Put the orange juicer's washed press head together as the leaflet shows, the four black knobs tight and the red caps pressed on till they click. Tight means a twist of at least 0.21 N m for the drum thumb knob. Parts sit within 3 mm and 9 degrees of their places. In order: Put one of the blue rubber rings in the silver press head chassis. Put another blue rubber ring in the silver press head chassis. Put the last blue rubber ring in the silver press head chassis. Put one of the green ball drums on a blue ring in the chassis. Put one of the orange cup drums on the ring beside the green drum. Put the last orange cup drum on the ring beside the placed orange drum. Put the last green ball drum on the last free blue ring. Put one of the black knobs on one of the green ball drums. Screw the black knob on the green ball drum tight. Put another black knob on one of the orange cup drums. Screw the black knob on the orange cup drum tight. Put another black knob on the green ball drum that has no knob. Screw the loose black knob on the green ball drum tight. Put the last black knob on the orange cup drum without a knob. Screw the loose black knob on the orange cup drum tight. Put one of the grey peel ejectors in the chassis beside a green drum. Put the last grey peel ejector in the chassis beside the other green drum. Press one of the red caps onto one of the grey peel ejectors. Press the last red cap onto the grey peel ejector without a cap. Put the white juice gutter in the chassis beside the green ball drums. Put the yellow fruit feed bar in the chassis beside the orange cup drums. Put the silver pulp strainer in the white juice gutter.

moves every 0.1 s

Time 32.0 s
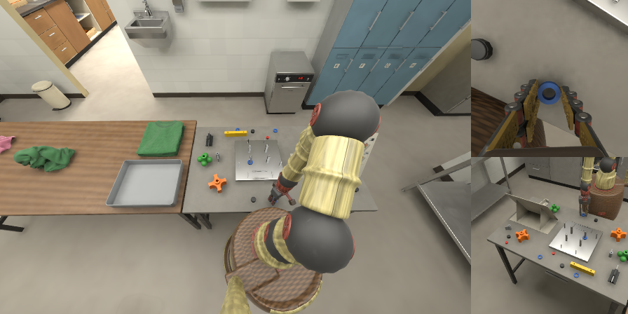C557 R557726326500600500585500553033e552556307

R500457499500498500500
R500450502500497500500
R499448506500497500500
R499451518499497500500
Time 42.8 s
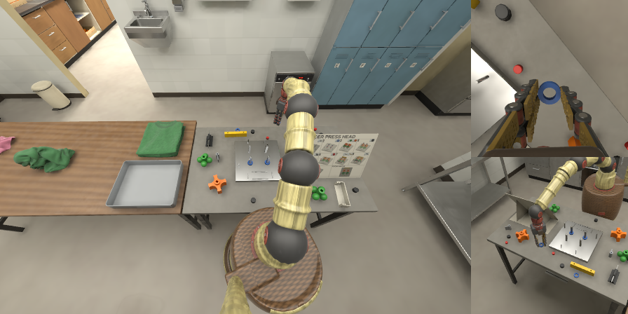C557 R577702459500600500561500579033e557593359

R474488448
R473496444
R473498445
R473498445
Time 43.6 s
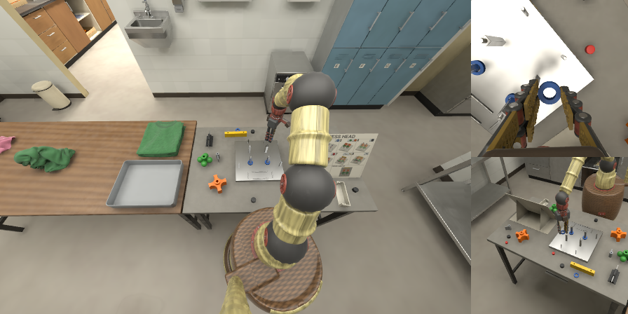C557 R557698419500600501561499579033e546563335

R490508479
R496506491
R498502497
hold
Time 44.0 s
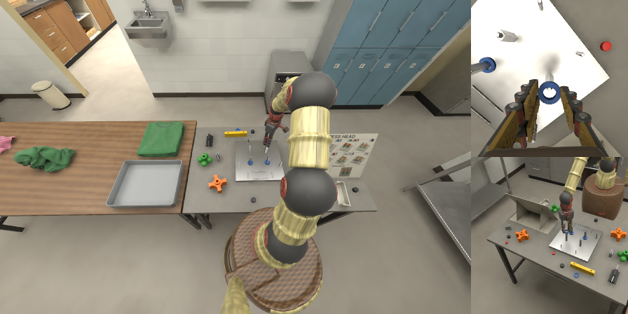C557 R554701412500600500561500579033e545562334

R499498498
hold
R500500498
R500507499
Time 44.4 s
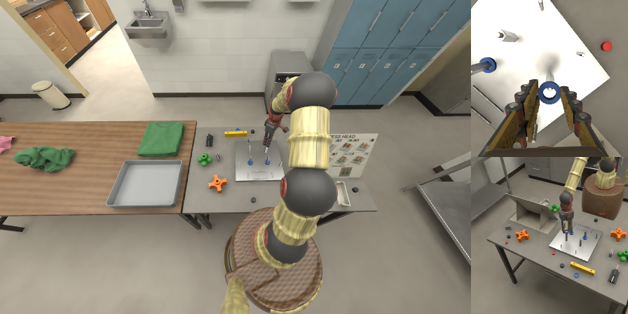C557 R554701412500600500561500579033e545562334

R500511499
R499512499
R499509499501501500500
R499507498
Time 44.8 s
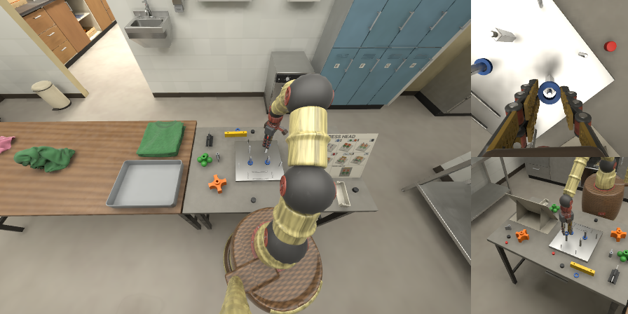C557 R554707411500600500562500579033e546564336

R500508498
R500514498
R500521498
R500527498
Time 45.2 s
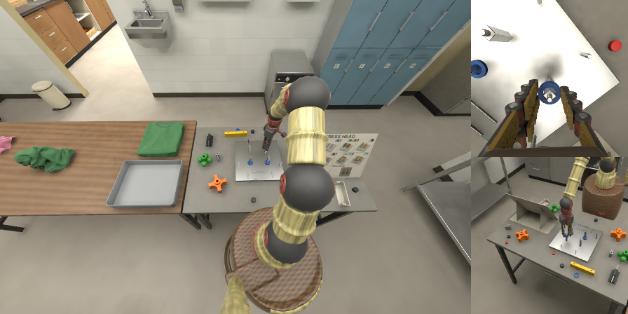C557 R554711412500600500562500578033e546568339

R499528498
R500525498
R500519498
R500512498
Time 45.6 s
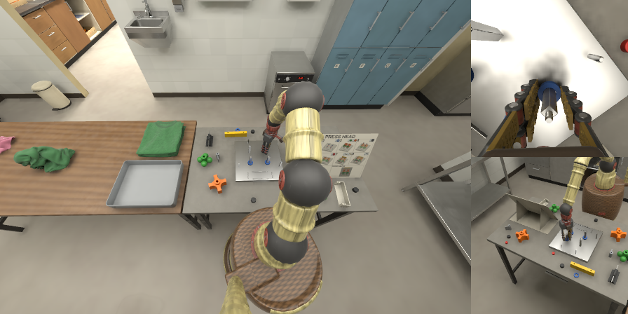C557 R554723411500600499562501578033e546574343

R499507498
hold
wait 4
R500498499
hold
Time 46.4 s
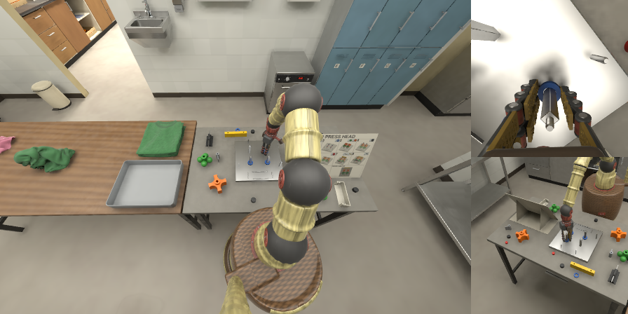C557 R554725411500600500562500578033e547575344

hold
R500499499500500500514
R500499499500500500513
hold
hold
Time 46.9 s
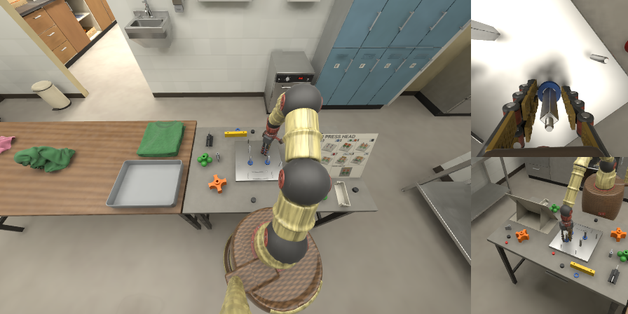C557 R554726411500600500562500578041e547576344

hold
hold
hold
hold
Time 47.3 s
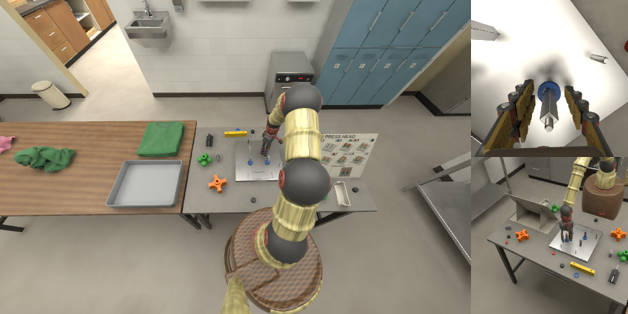C557 R554726411500600500562500578047e547576344

hold
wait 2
R499489499
R499480499
R500466499
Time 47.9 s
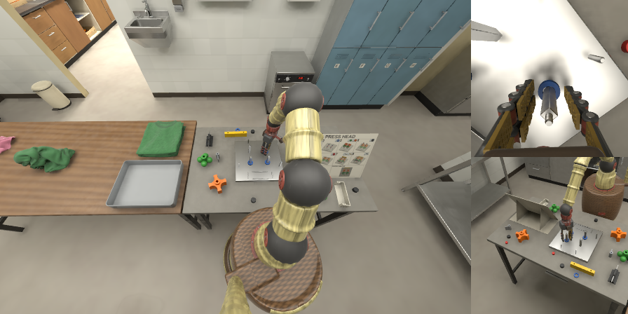C557 R554722411500600500562500578046e546573342

R500459498
R500454500
R499458500500500500508
R497468503500501500500
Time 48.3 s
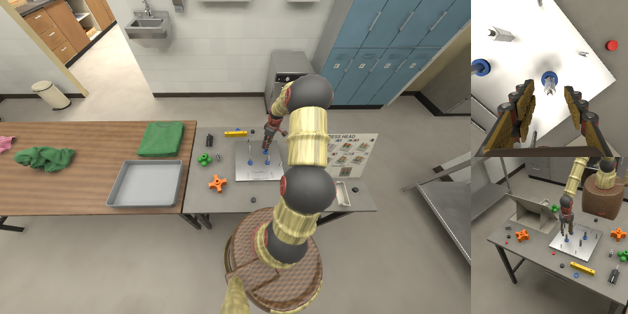C557 R554706412500600501562500578046e546564335

R493478507499502500500
R483487517499505500500
R474491528500508500500
R466494537500511500500
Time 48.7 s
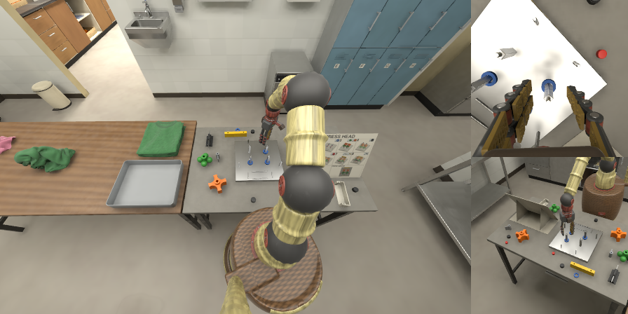C557 R549700417500600500566500575054e542564337

R462496541500512500500
R461498543500512500500
R461498542501512500500
R461498542501513501500
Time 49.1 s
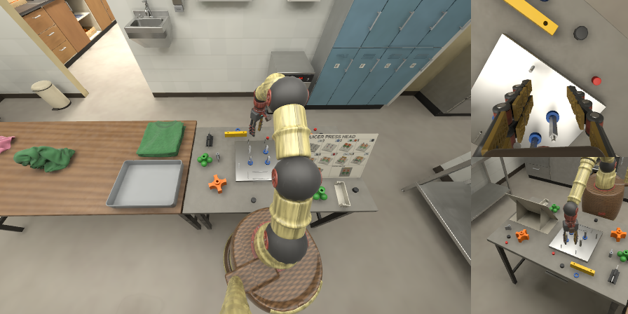C557 R533699436501600499579500562054e536573347

R461497542501513501500
R462498543501512500500
R461500543501512500500
R462505541501512500500
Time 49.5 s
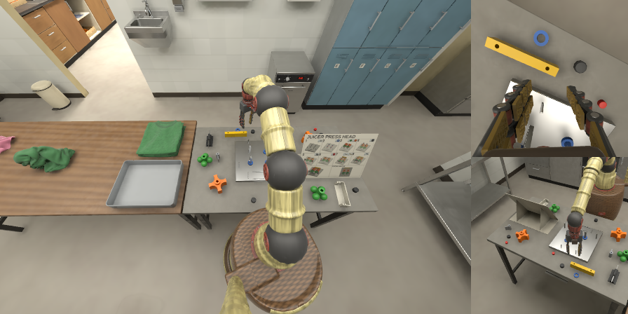C557 R520699451501600499587500549054e528587358

R465512538501512501500
R472525530501511501500
R480536522501511501500
R489543511501510500500
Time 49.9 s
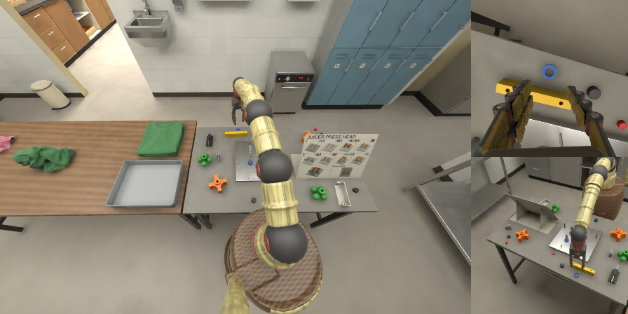C557 R507706466500600499594500534054e522608367

R496541504502510500500
R500532499502508500500
R501521498502505501500
R501510498
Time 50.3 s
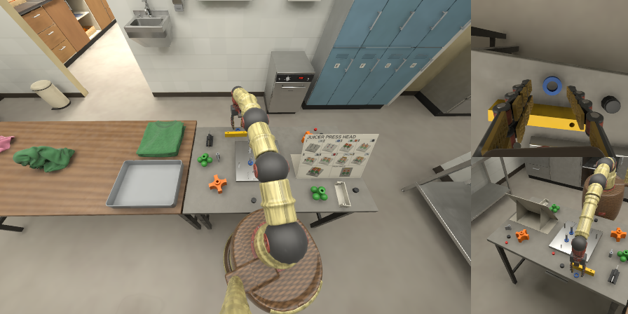C557 R505723468500600500598500521054e521618369

hold
hold
hold
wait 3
R501497497
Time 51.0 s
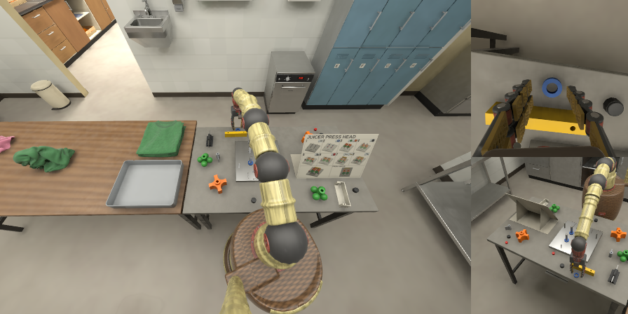C557 R505724468500600500598500521054e521618369

hold
hold
R500499498
hold
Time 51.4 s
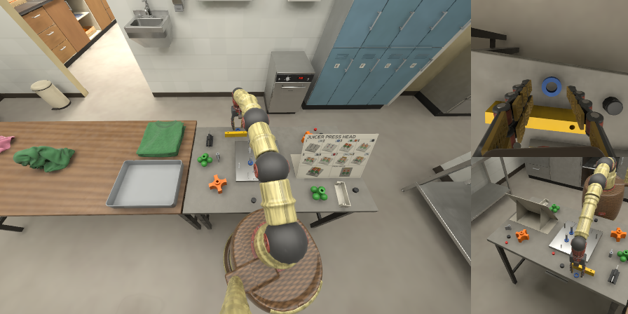C557 R505724468499600500598500521054e521618369

hold
R502506498
R504514498500500499470
R504519497
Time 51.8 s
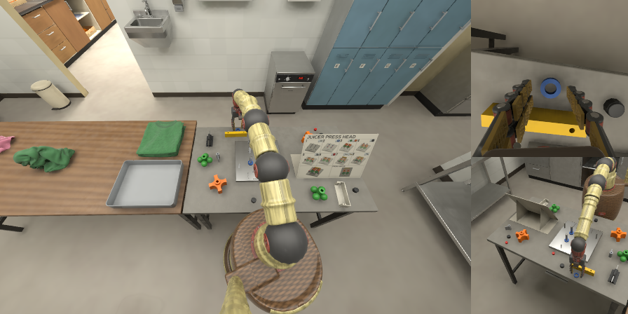C557 R506727468500600500598500521054e521620370

R502514499500500500500
R500507498
R500501497
R500498497
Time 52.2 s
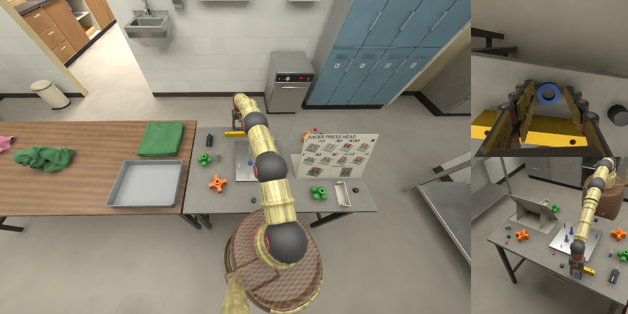C557 R506731468500600500598500521043e521623370

hold
hold
hold
hold
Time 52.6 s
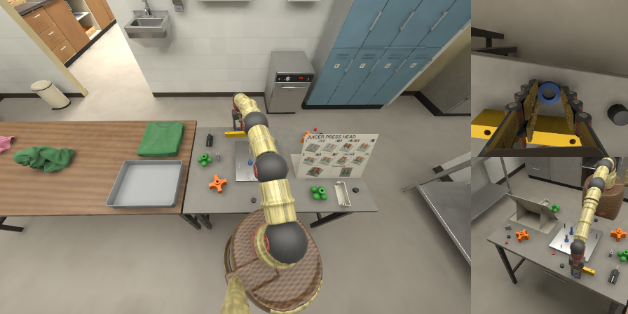C557 R506731468500600500598500521033e521623370

R500489498
R500479498500498500500
R500462498501493500500
R500452497500487500500
